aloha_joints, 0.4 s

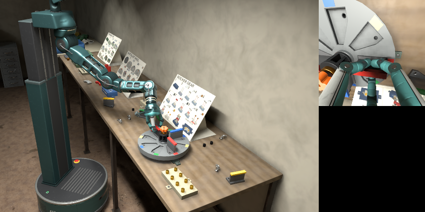R joints 5 49 48 -42 -75 -102, 685 -130 78, 20 -7 -98, -22 97 -11, 8, tips 0 -10 153, 6 3 152, -17 10 154. Torso joints 656. Base. Camera 1078 -1462 878, -24 87 -42, 96 28 3
[0.083, 0.863, 0.844, -0.735, -1.315, -1.774, 0.05, 0.000, -0.010, 0.153, 0.006, 0.003, 0.152, -0.017, 0.010, 0.154, 0.656, 0.000, 0.000, 0.000]

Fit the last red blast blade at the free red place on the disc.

[0.085, 0.857, 0.882, -0.729, -1.338, -1.798, 0.26, 0.000, -0.026, 0.152, 0.022, 0.013, 0.152, -0.028, 0.016, 0.152, 0.656, 0.000, 0.000, 0.000]
